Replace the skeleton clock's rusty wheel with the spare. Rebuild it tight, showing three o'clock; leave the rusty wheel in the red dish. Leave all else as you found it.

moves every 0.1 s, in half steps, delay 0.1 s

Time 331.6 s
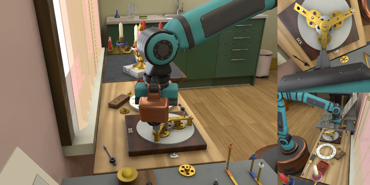C523 R511589389500600500600500505000

R502496500500368500500
R502498501500368500500
R502498501500368500500
R503496503500368500500
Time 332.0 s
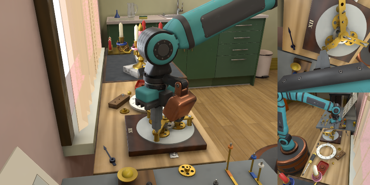C523 R511589389500600500564500577000

R503498501502376499500
R503506501500414500500
R502514500500464500500
R502512502500534500500
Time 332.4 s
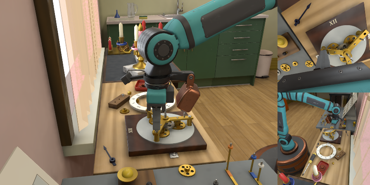C523 R511589389500600500502500600000

R502510502500588498500
R502510502500622498500
R502510501500632500500
R503510501500634500500
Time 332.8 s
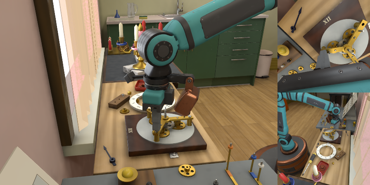C523 R511589389500600500542500591000

R501510502500634500500
R501510501500636500500
R502510501500636500500
R502510501499636502500
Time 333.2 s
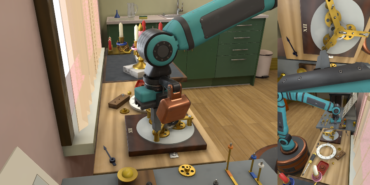C523 R511589389500600500598499522000

R502510502500634502500
R500510502500634502500
R501510502500634500500
R501510502500634500500
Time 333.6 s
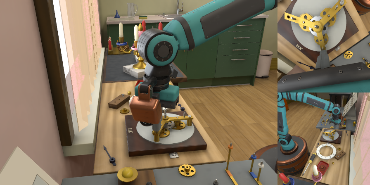C523 R511589389500600500588500452000

R501510502500634500500
R502510501502636501500
R501510503502636501500
R501510502502636500500
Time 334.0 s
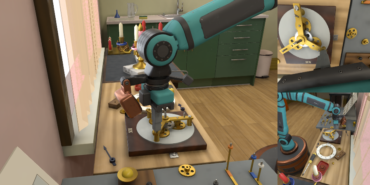C523 R511589389500600500514500401000

R500510502500634500500
R500510502500634502500
R501510502503634501500
R501510502503634501500
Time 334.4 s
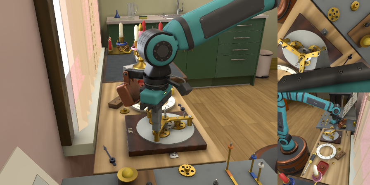C523 R511589389500600499437500422000

R501510501500634500500
R501510503500634500500
R501510503500636500500
R502510502502636500500
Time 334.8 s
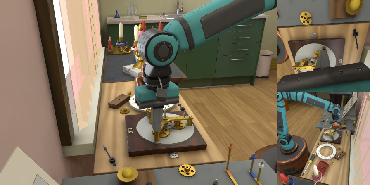C523 R511589389500600500400500493000

R502510502502636500500
R502510501500634500500
R501510502500626500500
R501510502500588500500
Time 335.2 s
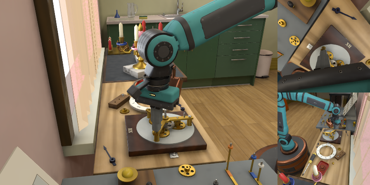C523 R511589389500600500427500568000

R501510501500546500500
hold
hold
hold
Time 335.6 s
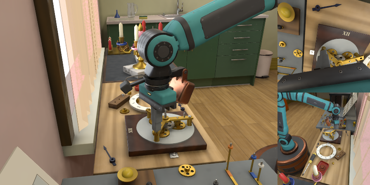C523 R511589389500600500450500586000

R502500501
R502492501500494500500
R502490501500456500500
R503490502500412500500
R503492502500380500500
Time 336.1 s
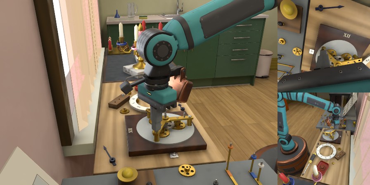C523 R511589389500600500437500578000

R501496501500370500500
R501496502500368500500
R503498501500368500500
R502496502498368500500
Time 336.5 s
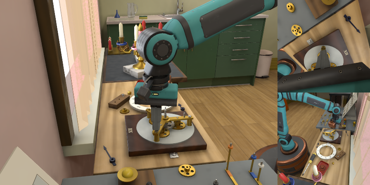C523 R511589389500600501400500499000

R502498500498368500500
R502498500500368500500
R502498501500368500500
R503496502499368502500
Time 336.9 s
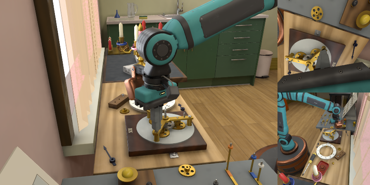C523 R511589389501600501433501426000

R503496503499368501500
R503496501498368501500
R503498501500368500500
R502498500500368500500
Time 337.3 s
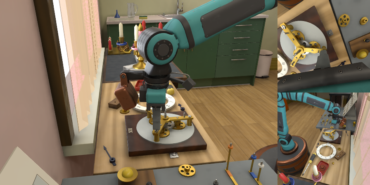C523 R511589389500600500508500400000

R502498502500368500500
R502496501500368500500
R502498501500368500500
R502498501498368499500
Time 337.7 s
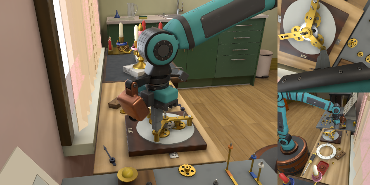C523 R511589389500600501572500431000

R501498502499368498500
R501498502499368498500
R502496501500368500500
R502496502500368500500
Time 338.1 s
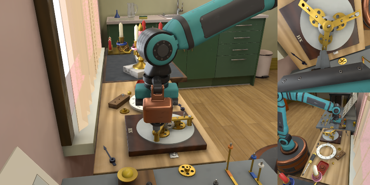C523 R511589389500600500599500516000

R502496500500368500500
R502498501500368500500
R502498501500368500500
R503498503499368499500
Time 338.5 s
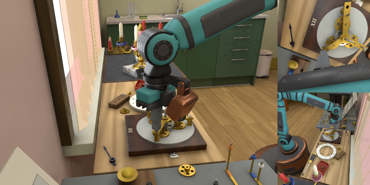C523 R511589389500600500564500577000

R503498501499376498500
R503506501500414500500
R502512500500464500500
R502512502500534500500
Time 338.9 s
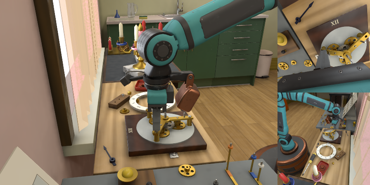C523 R511589389500600500501500600000

R502510502500588500500
R502510502500622500500
R502510501500632500500
R503510501500636500500
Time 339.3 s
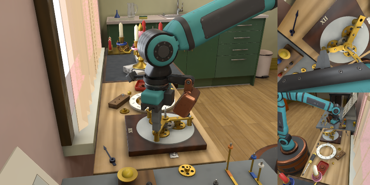C523 R511590389500600500559500581000

R501510502500636500500
R501510501500636500500
R502510501500634500500
R502510501500634500500
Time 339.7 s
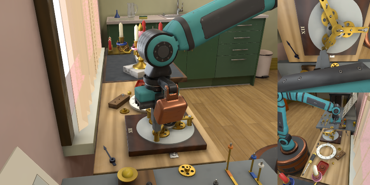C523 R511590389500600500599500511000

R500510500500634502500
R500510502500634502500
R501510502501634502500
R501510502500636500500
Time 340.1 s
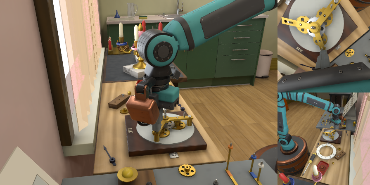C523 R511590389500600500576500435000

R501510502501636502500
R500510503502634501500
R501510503501634503500
R501510502500634502500
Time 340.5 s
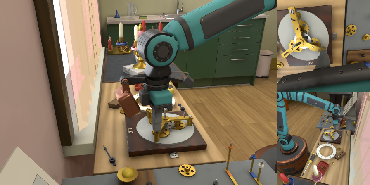C523 R511590389501600500514500401000

R500510502500636502500
R500510502502634500500
R501510502502634499500
R501510502502634499500
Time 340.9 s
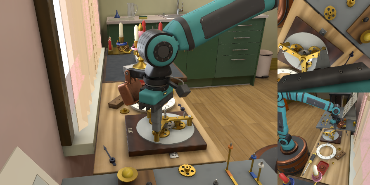C523 R511590389500600500437500422000

R501510501501636501500
R501510503502636501500
R501510503500634500500
R502510502500634500500
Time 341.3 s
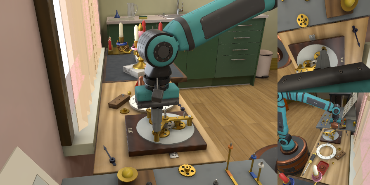C523 R511590389500600500400500494000

R502510502500634500500
R502510501500634500500
R501510502500628500500
R501510502500590500500
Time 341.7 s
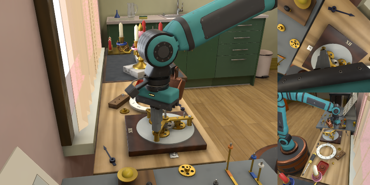C523 R511590389500600500427500568000

hold
R502510501500514500500
hold
hold
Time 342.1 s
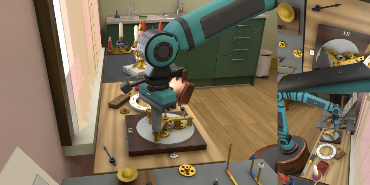C523 R511590389500600500450500586000

R502500501
R502492501500494500500
R502490501500456500500
R503490502500412500500
R503492502500380500500
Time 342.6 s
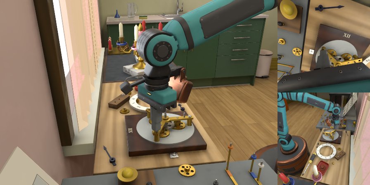C523 R511589389500600500431500572000

R503496503500370500500
R501496502500368500500
R503498501500368500500
R502496500500368500500
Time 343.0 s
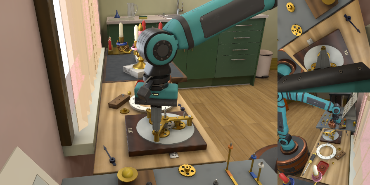C523 R511589389500600500400500499000

R502498500500368500500
R502496500500368500500
R502498501500368500500
R502496501499368502500
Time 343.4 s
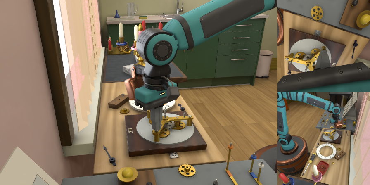C523 R511589389500600501425501434000

R501498501499368501500
R504496502498368501500
R503498501499368498500
R502498502500368498500
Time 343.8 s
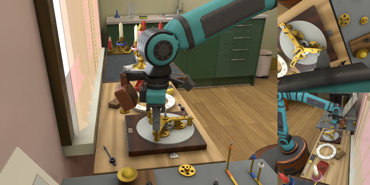C523 R511589389500600500508500400000

R502498502500368500500
R502496501500368500500
R504496502500368500500
R502498501498368499500
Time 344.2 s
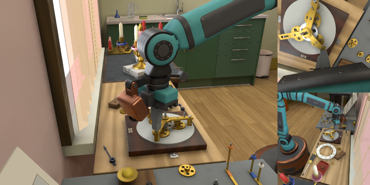C523 R511589389500600501579501438000

R501498502499368498500
R501498502499368498500
R502498501500368500500
R502498500498368500500
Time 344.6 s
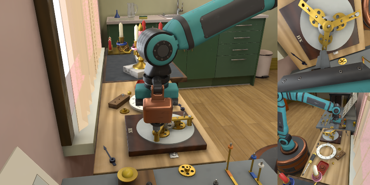C523 R511589389500600501600500506000

R502496500498368500500
R502496501500368500500
R502498501500368500500
R503498500500368500500
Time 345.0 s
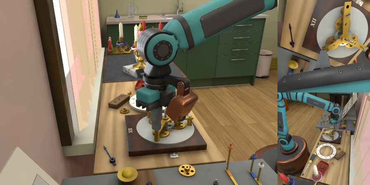C523 R511589389500600500556500583000

R503500501500376500500
R503506501500414500500
R502512502500464500500
R502510502500534500500
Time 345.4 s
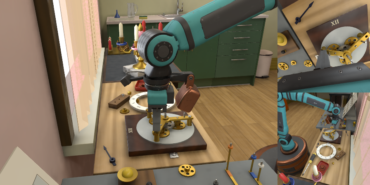C523 R511590389500600500501500600000

R502510502500588500500
R502510502500622500500
R502510501500632500500
R501510502500636500500
